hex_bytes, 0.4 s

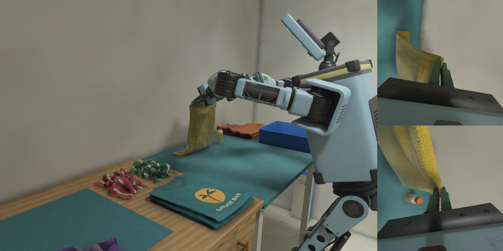R 178 260 1763, -64 56 53, -44 -83 35, 6. L 36 259 1580, -65 55 52, -44 -83 34, 5. Base. Camera 1381, 0 24 97, 100 -2 0

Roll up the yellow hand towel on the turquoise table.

7FB52674A8B07F47F8EFA80452674E8BD806814F5F800800800
